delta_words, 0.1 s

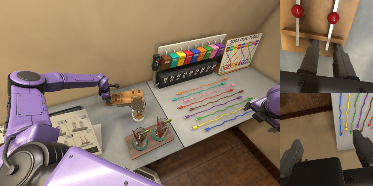R 503 422 207, 47 86 18, -35 0 94, 94. L -239 686 487, 0 100 0, 16 0 -99, 28. Base. Head 20 51. Camera 1537, 0 78 63, 100 0 0

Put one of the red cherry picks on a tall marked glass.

R right 0 L right 0 close 27 B500500500 E500500
